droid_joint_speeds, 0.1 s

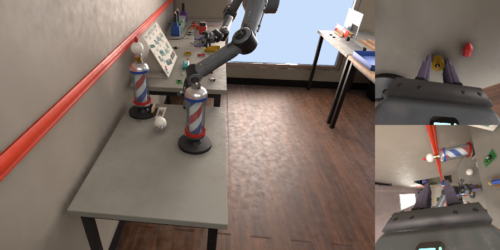R joints 21 40 -86 116 30 -2 -64, 362 61 330, 59 81 0, 0 0 -100, 34. L joints 13 54 -41 67 -54 -23 -145, 352 495 24, 0 0 -100, -67 -74 0, 31. Torso joints 569. Base. Camera 251 1806 822, 8 -84 -54, -100 -10 0

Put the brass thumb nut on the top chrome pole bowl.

[0.00, 0.00, 0.00, 0.00, 0.00, 0.00, 0.00, 0.64, -0.04, 0.15, 0.06, 0.26, -0.13, -0.01, 0.18, 1.00, 0.000, 0.000, 0.000, 0.00]
